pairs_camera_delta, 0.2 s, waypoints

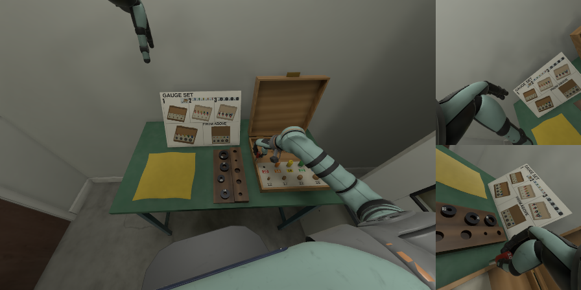R 185 43 667, 0 64 76, -60 -61 51, 9, tips 13 27 104, 18 48 105, 3 49 105. L -161 -218 334, 0 65 76, 24 74 -63, 81, tips 13 10 103, 18 -89 104, 3 -90 105. Base. Head -14 49. Camera 658, 0 -65 -76

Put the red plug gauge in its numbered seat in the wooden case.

R: position x=+46 y=+30 z=+14 rotation rx=-0.2 ry=+0.2 rz=-0.1 grip=-9 thumb thumb_x=+1 thumb_y=+10 thumb_z=-3 index index_x=-1 index_y=-7 index_z=-2 middle middle_x=+1 middle_y=-6 middle_z=-2 | L: position x=+0 y=+0 z=+0 rotation rx=+0.1 ry=+0.0 rz=-0.1 | base forward=+0 left=+0 turn_left=+0.0 | head pan=+0.1 tilt=-0.5
